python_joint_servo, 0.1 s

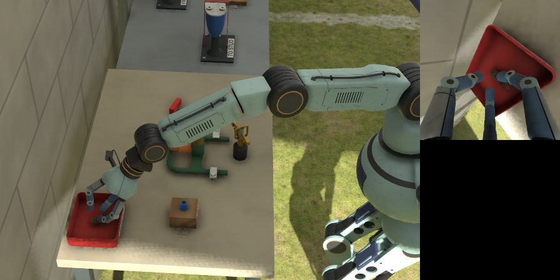R joints -24 66 38 -4 33 -162, 752 350 901, 53 24 -81, -82 -7 -56, 30, tips 0 -23 146, 20 12 146, -20 11 146. Torso joints 277. Base. Camera 310 1494 2265, 10 -73 -68, -99 -15 1
arm.servo_j([-0.424, 1.154, 0.662, -0.076, 0.574, -2.831])
arm.gripper.move(0.030)
arm.move_thumb(0.000, -0.023, 0.146)
arm.move_index(0.020, 0.012, 0.146)
arm.move_middle(-0.020, 0.011, 0.146)
torso.move(0.277)
base.move(0.000, 0.000, 0.000)

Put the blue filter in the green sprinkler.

arm.servo_j([-0.426, 1.089, 0.740, -0.081, 0.570, -2.825])
arm.gripper.move(0.033)
arm.move_thumb(0.000, -0.025, 0.146)
arm.move_index(0.022, 0.013, 0.146)
arm.move_middle(-0.022, 0.012, 0.146)
